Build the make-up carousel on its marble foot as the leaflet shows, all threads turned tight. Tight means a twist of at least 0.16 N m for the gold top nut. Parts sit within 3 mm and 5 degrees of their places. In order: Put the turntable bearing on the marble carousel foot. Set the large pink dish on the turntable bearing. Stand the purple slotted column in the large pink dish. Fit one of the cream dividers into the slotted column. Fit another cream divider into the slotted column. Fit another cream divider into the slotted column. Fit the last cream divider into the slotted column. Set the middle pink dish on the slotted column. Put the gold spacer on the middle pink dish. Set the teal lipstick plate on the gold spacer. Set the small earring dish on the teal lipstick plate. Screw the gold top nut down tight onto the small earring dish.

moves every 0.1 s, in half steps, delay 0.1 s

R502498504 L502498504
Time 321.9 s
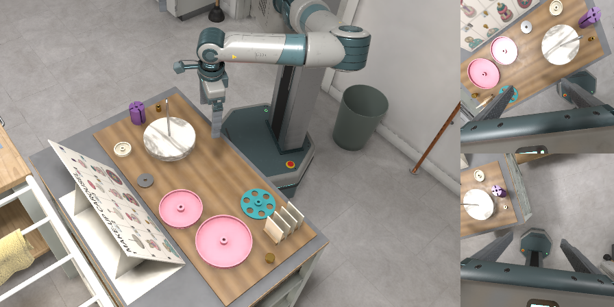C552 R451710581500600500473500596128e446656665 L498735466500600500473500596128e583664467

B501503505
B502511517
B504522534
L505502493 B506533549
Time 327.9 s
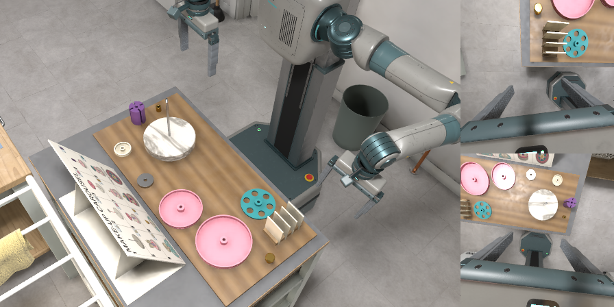C552 R488710502500600500438500579128e450656577 L592759414490599510426486566128e673698451

L472512508500506500500e476520481
L472508508500506500500e475518479
L472506506499506498500
L472502506497506499500
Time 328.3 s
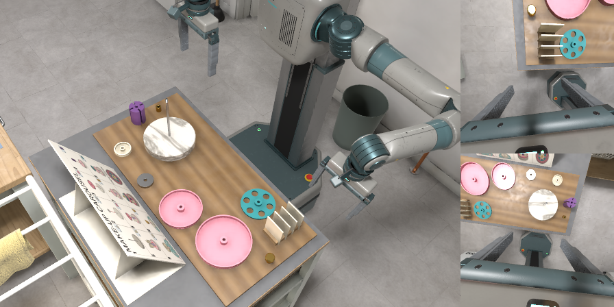C552 R488710502500600500438500579128e450656577 L588762415491599511429486569128e669702448

L473500505496508497500
L475498504496508497500
L477498503496506497500e473506483
L478496501496506497500e474504482
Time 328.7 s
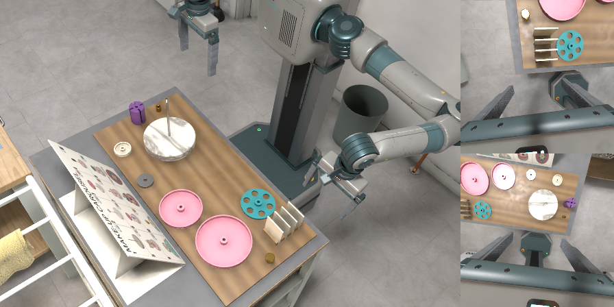C552 R488710502500600500438500579128e450656577 L583762415493599509432489572128e665704445

Re501500497 L479494500496506497500e475494484
L480492501495506496500e476494485
L482488500494506497500e476490485
Re501500497 L481486499494506497500e476486485
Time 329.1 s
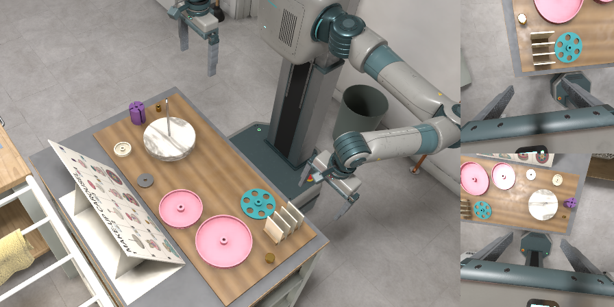C552 R488710502500600500438500579128e450656577 L580762415495600508434491574128e662704443

L483488498494504497500
L486490499494504497500
L488488499
Re503502496 L491488500496504497500e485490492
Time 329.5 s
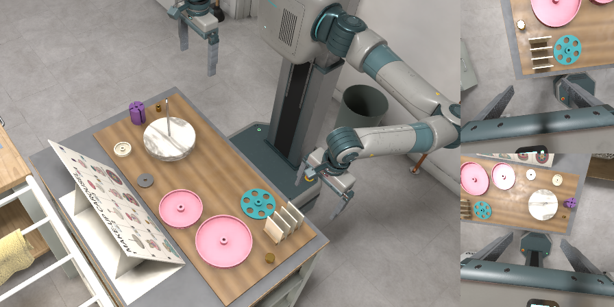C552 R488710502500600500438500579128e450656577 L577760414497600504436495577128e658702441

L493490499496502497500e486490494
L495490498496502497500e486488494
L496490500496502497500e488490495
L496490500496502497500
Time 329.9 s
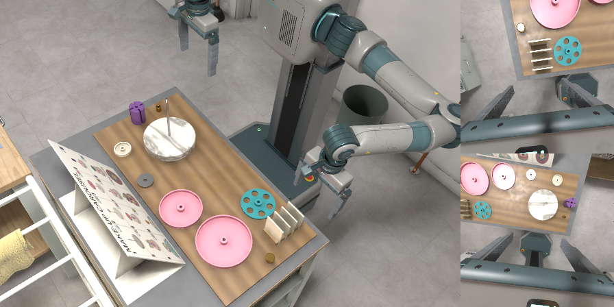C552 R488710502500600500438500579128e450656577 L575759414499600502437498578128e656701440

hold
L498494501
L498494501497500499500
hold
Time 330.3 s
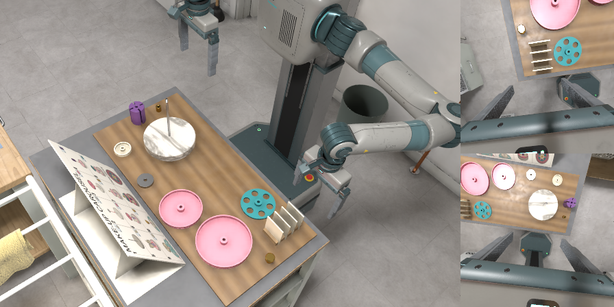C552 R488710502500600500438500579128e450656577 L575758413500600501437499578128e655700439

L499496503
hold
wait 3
L503496505
hold
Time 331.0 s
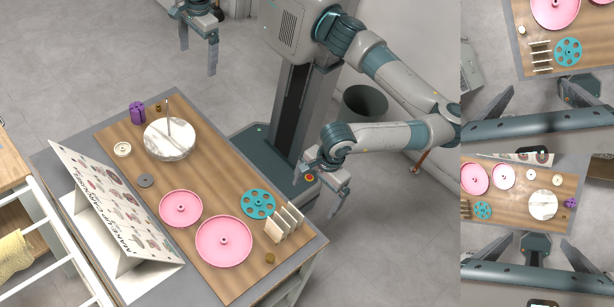C552 R488710502500600500438500579128e450656577 L575758413500600500437500578128e655699439

L501494506
L500496504
hold
hold
R492502506500504500460 L488500507498500501460
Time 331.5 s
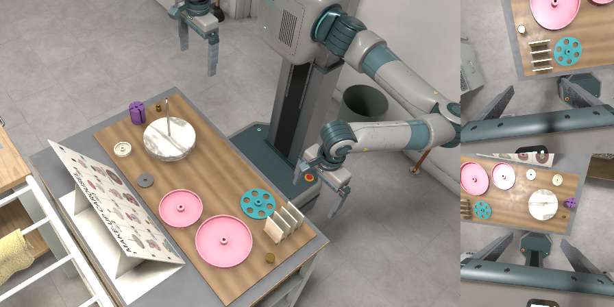C552 R488710502500600500438500579128e450656577 L575757413500600500437500578128e655699439

R482508509500508500460 L473502510499500503460
R466518516500514500460 L443508517496502505465
R446526522500520500480 L416512524495500507500
R425538529500530500500 L390518531491500509500e429480470
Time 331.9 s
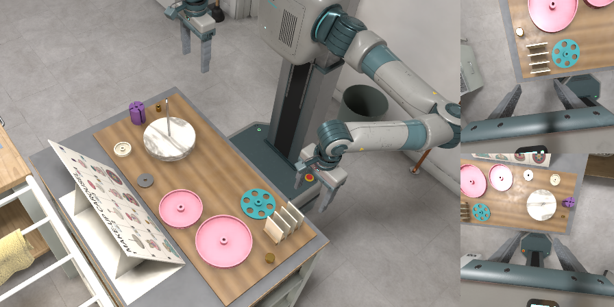C552 R485712503500600501442500581086e449657579 L571758414499600499438500578075e653699438

R406546536498538501500 L375522537490500512500e418476469
R395554542498544501500 L369522538490502515500
R390556545498546501500 L366522537490500515500
R389556543500546500500 L366522537491500514500
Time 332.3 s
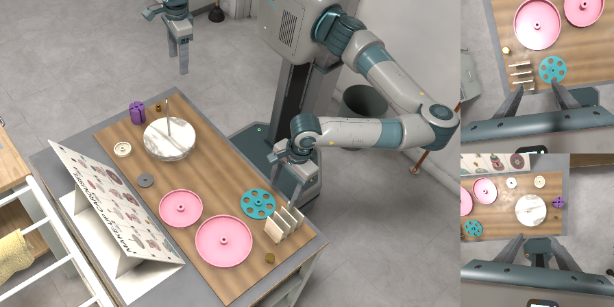C552 R470720508500600500459500591075e442662588 L551762420493600494438501578076e640695433

R389556543500546500500 L366524537491500514500
R387558542500546500500 L366524537490500515500
R387558542501546502500e471534552 L366522537490500515500
R387558544501546502500 L366522537490500515500
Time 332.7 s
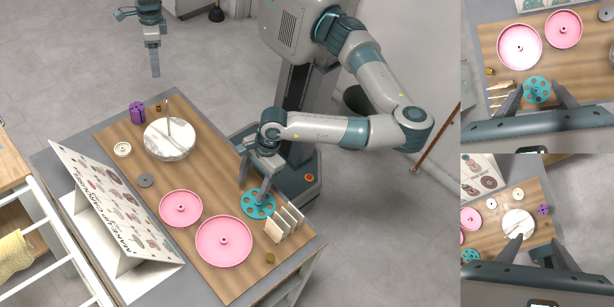C552 R451730515501600500486500599075e435669598 L527767425486598488438500578076e622694428

R387556544499546503500 L366522537490500515500
R389556543498546501500 L368524536490500515500e380506500
R393554541498544501500 L368524536490502515500e377508507
R408548535500538500500 L366522537490502515500e373510513
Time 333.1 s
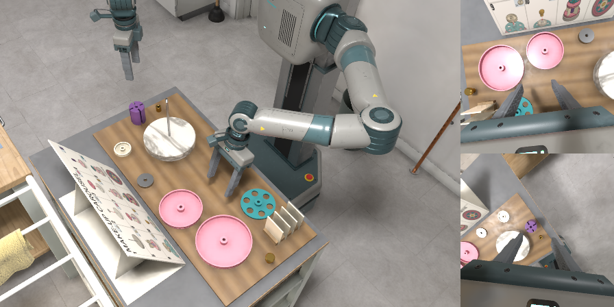C552 R431740522500600500514500599075e430675607 L504771431479596483438500578076e601694427

R424540531501532502500 L366522537490500515500e378518517
R449526523499522503500 L368522536490500515500e379518524
R466516516499514503500 L368520536490500515500
L369520535489500513500
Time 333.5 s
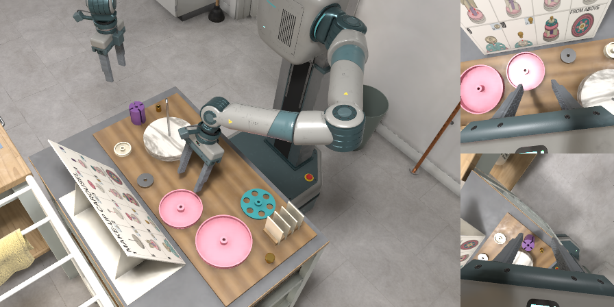C552 R417748527500600500534500594075e428680612 L481776438471593477438500578076e581696430

R493502504 L369520535489500513500
L381520532490500512500
R501498502500500500500 L396516526492500511500e409524542
L424512520494500510500
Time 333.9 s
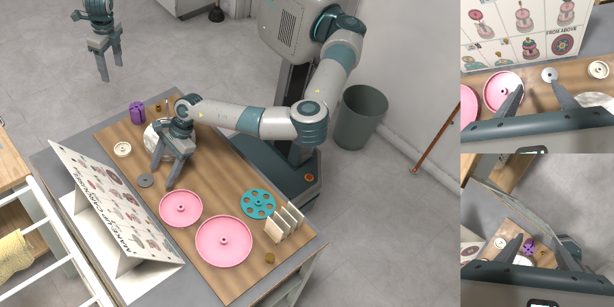C552 R414749528500600500536500593075e428680612 L458780444465590472438501578076e561700436

L448506512495500507500
L472502506
R504498500 L484500504
L494500501499500503500
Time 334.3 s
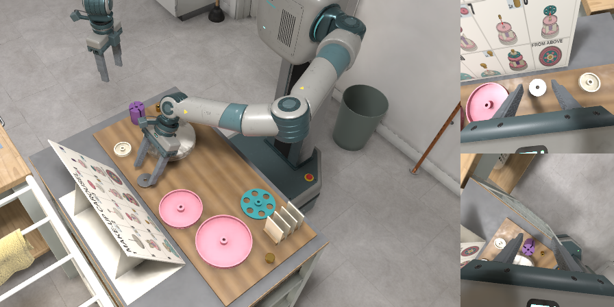C552 R414749528500600500536500593075e428680613 L447782447462587470438500578076e551702441

hold
R503498501
hold
hold
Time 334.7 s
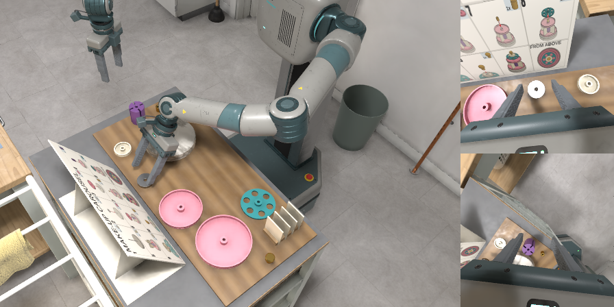C552 R414749528500600500536500593075e428680612 L446782447461587469438500578076e551703441

hold
hold
R504496503 L502498499
R505496502 L504498498
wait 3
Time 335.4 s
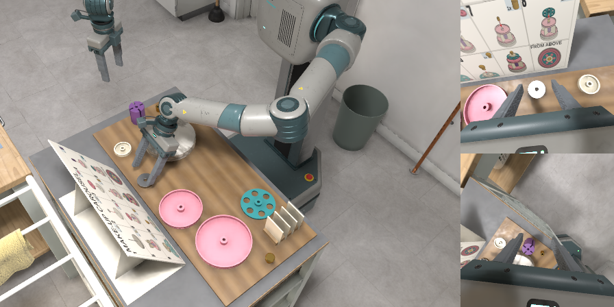C552 R415749528500600500536500593075e428680613 L446782446461587469438500578076e551703441

L503506496
L503516494
L504528491
L503534494
L503530496
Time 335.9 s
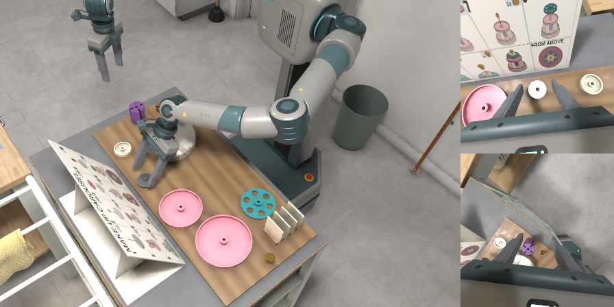C552 R415749528500600500536500593075e428680613 L446785445461587469438500578076e551705441

L502522499
L503512501
L503506501
hold
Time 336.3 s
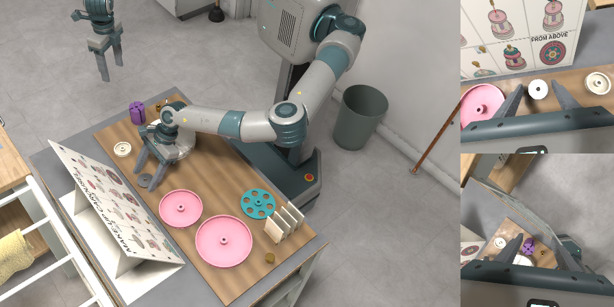C552 R415749528500600500536500593075e428680613 L446789445461587469438500578076e551708441

hold
hold
L503498501500500500460
L503498501500500500460
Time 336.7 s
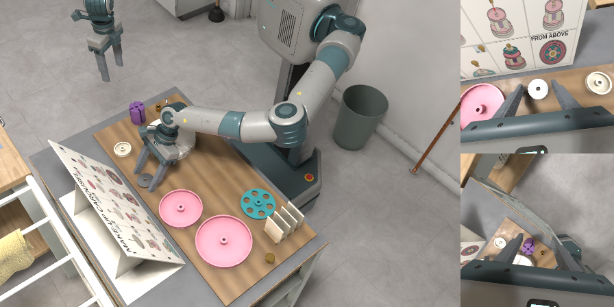C552 R415749528500600500536500593075e428680613 L446790445461587469438500578076e551708441

L503496501500500500460
L501496502498500501490
L501496502498500501490
L501498502500500500490
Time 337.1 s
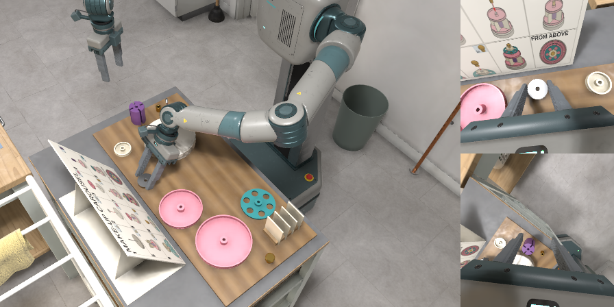C552 R415749528500600500536500593075e428680613 L446790445461587469438500578053e551708441

hold
hold
hold
hold
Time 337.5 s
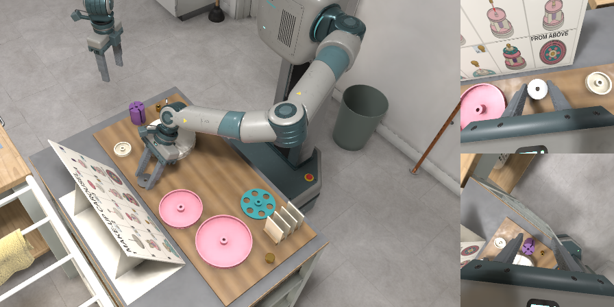C552 R415749528500600500536500593075e428680613 L446790445461587469438500578053e551708441

hold
L503488501
L503474501e498482501
L505448504
L507424510
L515404519
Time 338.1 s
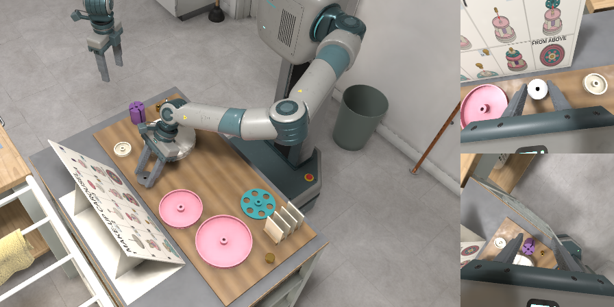C552 R415749528500600500536500593075e428680613 L446785445461587469438500578053e551705441

L521390527e510440497
L529386541e511434499
L534386552e510434502
L541394560e513438502
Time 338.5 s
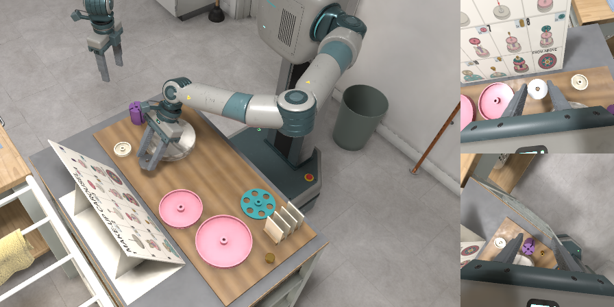C552 R415749528500600500536500593075e428680613 L450767450461587469438500578053e554695440

L544400565e512438505
L543404572e507436510
L542406579
L535412588
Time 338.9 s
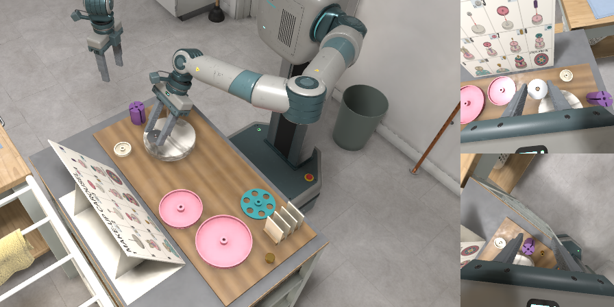C552 R415749528500600500536500593075e428680613 L457749461461587469438500578053e557684440

L526416592
L515428592
R501498502 L507442585
L502460567
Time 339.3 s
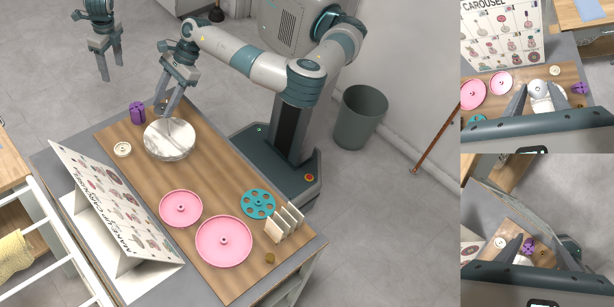C552 R415749528500600500536500593075e428680613 L461736476461587469438500578053e555674444

L498474547
L500486525
L501494511
hold
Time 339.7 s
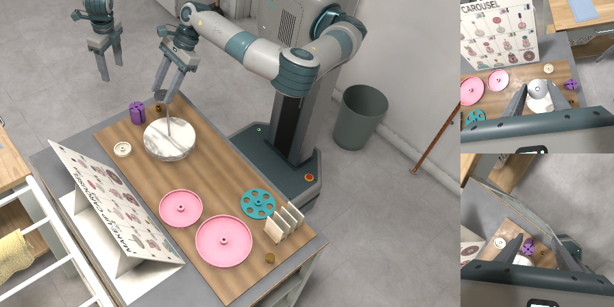C552 R414749528500600500536500593075e428680613 L460732484461587469438500578053e550670449

hold
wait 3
L506500508
L510502515
L514506522498500501500
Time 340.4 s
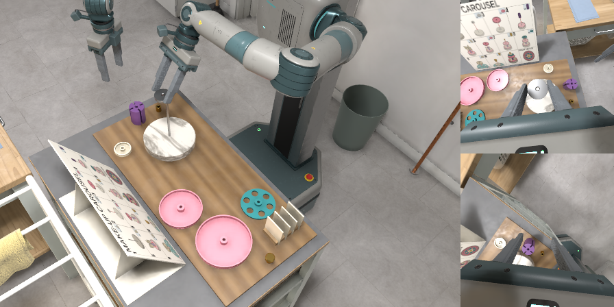C552 R414749528500600500536500593075e428680613 L460732485461587469438500578053e550670449

L514510522
L511516517e492506502
L508520507e496506500
L505524502
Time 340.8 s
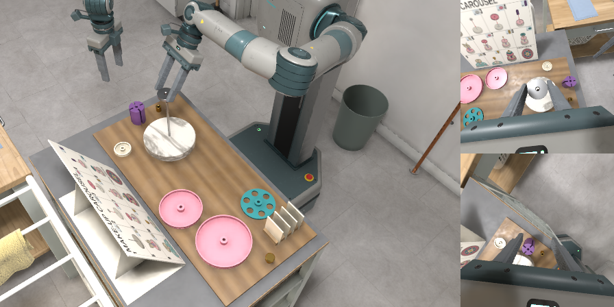C552 R415749528500600500536500593075e428680613 L462734488461586468438500578053e549670450

L503526501
L503536501
L503550501
L503574501
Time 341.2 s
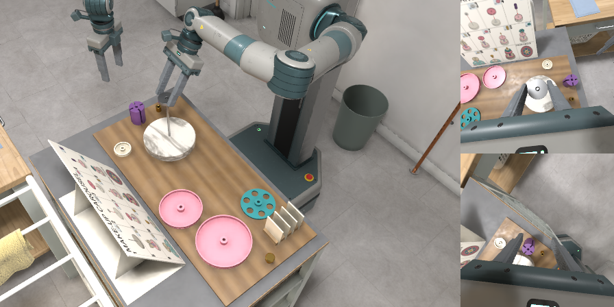C552 R414749528500600500536500593075e428680613 L462740488461587469438500578053e548672449

L503596501
L503610501e482570492
L503616501e481576494
L503616501e484574495
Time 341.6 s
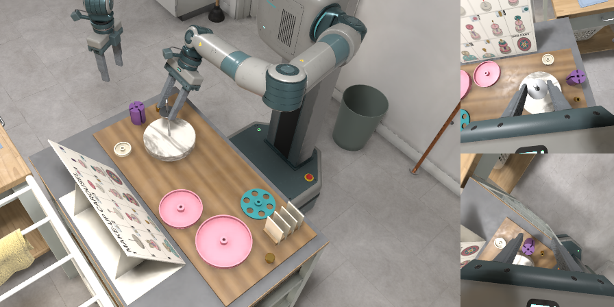C552 R414749528500600500536500593075e428680613 L462756488461587468438500578053e545681448

L503614501e485576497
L503600501e489568497
L503580501e489554501
L503554501e494538501
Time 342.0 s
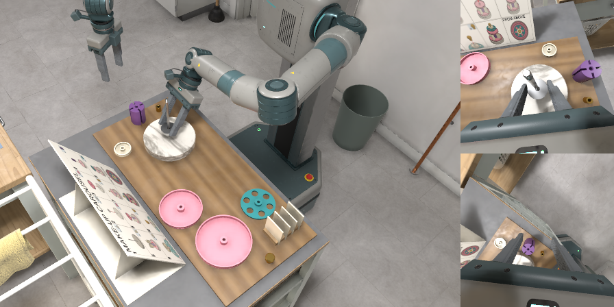C552 R414749528500600500536500593075e428680613 L462776488461587469438500578053e542694448

L503532501e499526498
L503514501
hold
hold
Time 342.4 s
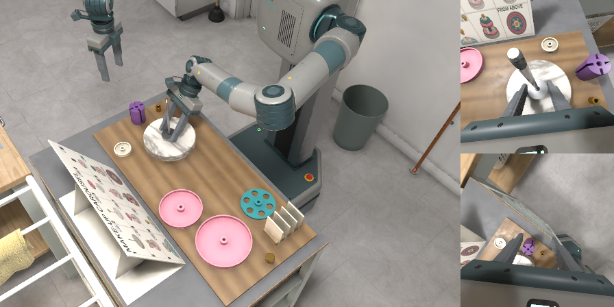C552 R414749528500600500536500593075e428680613 L462782488461587469438500578053e542699448

hold
L503498501500500500517
hold
hold
hold
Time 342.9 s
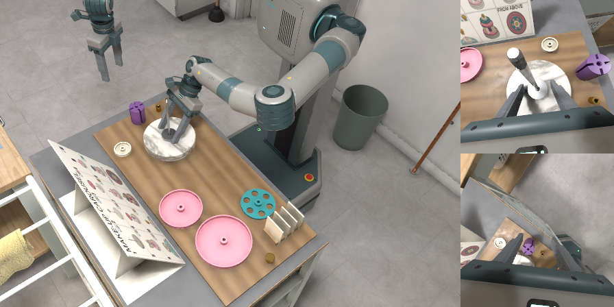C552 R414749528500600500536500593075e428680613 L462782488461587469438500578070e542699448

L503494501
L505486502
L517478511
L537470528
L557472540
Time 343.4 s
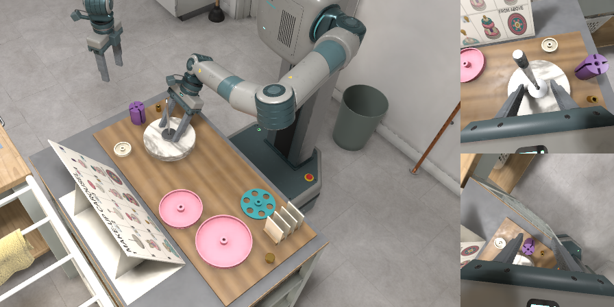C552 R414749528500600500536500593075e428680613 L464780489461586469438500578070e542698447

L573476540e511484492
L579486512e530486480
L576490469e559488462
L570498422e593494444
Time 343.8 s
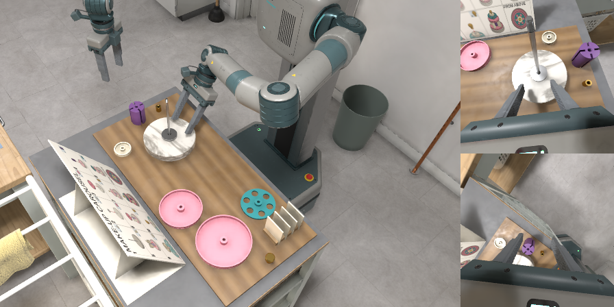C552 R414748528500600500536500593075e428680613 L475776494460586469438500578070e544695446

L560500391
L553504374
L546504369
L543504368500500500474e629502454
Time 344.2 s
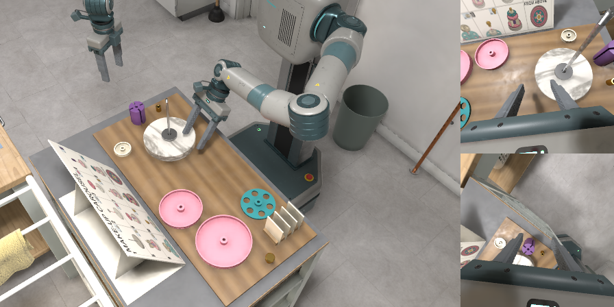C552 R415749528500600500536500593075e428680613 L485776475461587469438500578070e562694436

L541504369e623500464
L541502367e619500473
L542504367e608504481
L541502367e603506486
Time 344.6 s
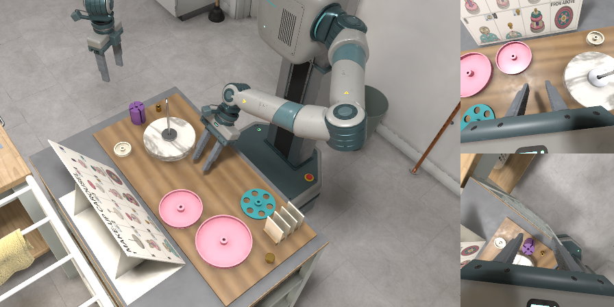C552 R415749528500600500536500593075e428680613 L492777452461587469438500579044e584695429

L541502367e595504490
L541506369e581510495
L541504367e572508498
L541502367e564506500
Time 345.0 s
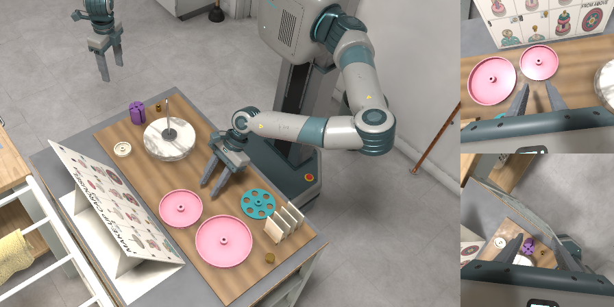C552 R415749528500600500536500593075e428680613 L499778429461587469438500579044e602696427

L541502367e557508501
L541502372e547508502
L538502380e530506502
L531500400
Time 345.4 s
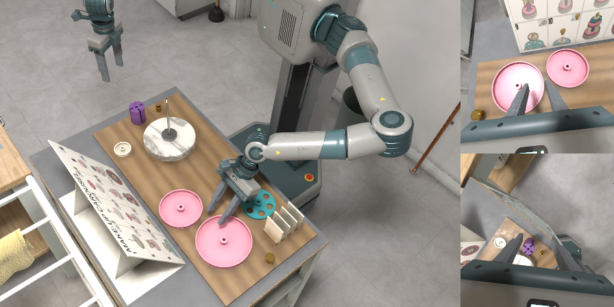C552 R415749528500600500536500593075e428680613 L506779406461587470438500579044e613697427

L522500427
L514500458
L508498480
hold
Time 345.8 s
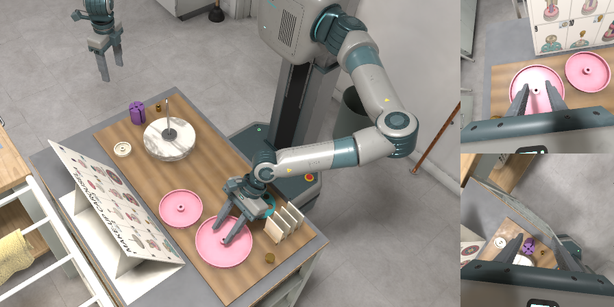C552 R415748528500600500536500593075e428680613 L509780394461587470438500579044e617697428

hold
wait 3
L498496505
hold
L498496505
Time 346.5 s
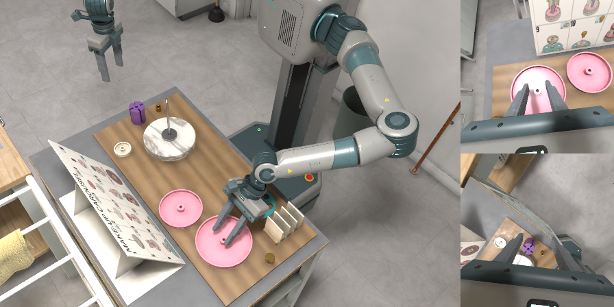C552 R415749528500600500536500593075e428680612 L510780393461587469438500578044e617698428

hold
hold
hold
L504508503
L507518501
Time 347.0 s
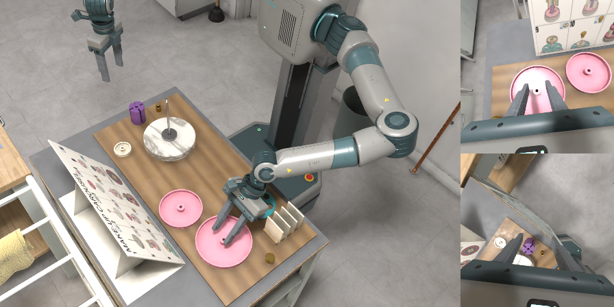C552 R415748528500600500536500593075e428680612 L509780394461587469438500578044e617697428

L507532501
L504538500
L503536501
L501524502
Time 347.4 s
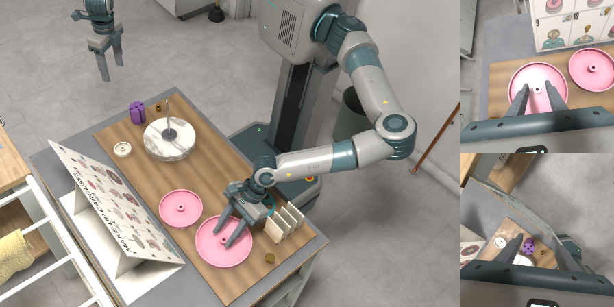C552 R415748528500600500536500593075e428680612 L510786393461587469438500578044e617700427

L502514504
L502506504
hold
hold
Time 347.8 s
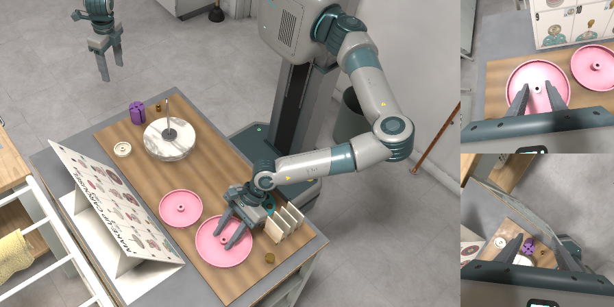C552 R415749528500600500536500593075e428680612 L510789393461587469438500578044e616701427

L499498503500500500460
L499498503500500500460
L499496503500500500473
hold
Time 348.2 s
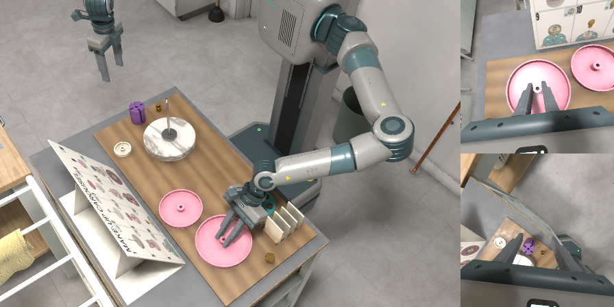C552 R415748528500600500536500593075e428680612 L510789393461587469438500578023e616701427

hold
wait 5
L502486504
L499474507
L492450523
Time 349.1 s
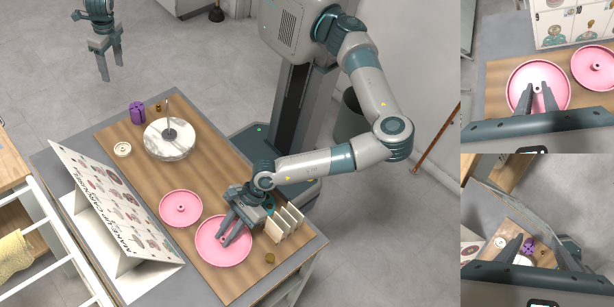C552 R415749528500600500536500593075e428680613 L510788393461587469438500578023e616701427

L480432540e487470500
L468420564e478462501
L459418581e466460500
L454420592e457462500
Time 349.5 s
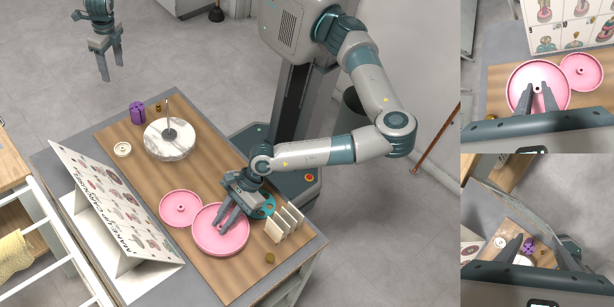C552 R415748528500600500536500593075e428680613 L507777400461587469438500578023e616697427

L450424597e446460501
L449428600500500500500
L450430601
L450430601
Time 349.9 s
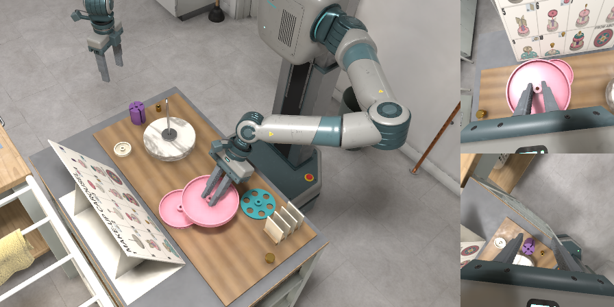C552 R415749528500600500536500593075e428680612 L498765416461587469438500578023e609690428

L450430601
L450430601e423452514
L449430600e419448518
L450430601e417446524
